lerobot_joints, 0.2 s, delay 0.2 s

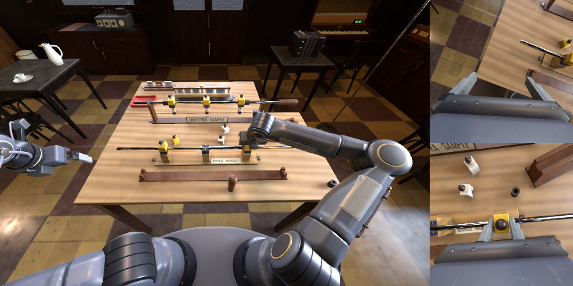R joints 40 57 80 110 89 -79 66, 504 -155 120, 40 -1 -92, 0 -100 1, 33. L joints 115 53 130 108 109 -88 23, 324 488 236, 41 12 -91, 29 -96 0, 110. Torso joints 486. Base. Head 0 50. Camera 45 1 676, 64 0 -76, 0 -100 0
{"right_j1.pos": 39.6, "right_j2.pos": 56.7, "right_j3.pos": 79.8, "right_j4.pos": 109.6, "right_j5.pos": 88.9, "right_j6.pos": -79.2, "right_j7.pos": 65.8, "right_grip.pos": 30, "left_j1.pos": 114.7, "left_j2.pos": 53.0, "left_j3.pos": 129.6, "left_j4.pos": 108.1, "left_j5.pos": 108.8, "left_j6.pos": -88.5, "left_j7.pos": 23.2, "left_grip.pos": 100, "t1.pos": 486.2, "forward.pos": 0.0, "left.pos": 0.0, "turn_left.pos": 0.0, "pan.pos": -0.1, "tilt.pos": 49.9}

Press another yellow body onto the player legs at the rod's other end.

{"right_j1.pos": 39.2, "right_j2.pos": 55.7, "right_j3.pos": 80.3, "right_j4.pos": 108.3, "right_j5.pos": 91.9, "right_j6.pos": -80.2, "right_j7.pos": 64.3, "right_grip.pos": 21, "left_j1.pos": 114.7, "left_j2.pos": 52.8, "left_j3.pos": 129.9, "left_j4.pos": 107.8, "left_j5.pos": 109.0, "left_j6.pos": -88.7, "left_j7.pos": 23.1, "left_grip.pos": 100, "t1.pos": 484.8, "forward.pos": 0.0, "left.pos": -0.1, "turn_left.pos": 0.0, "pan.pos": -0.1, "tilt.pos": 49.9}
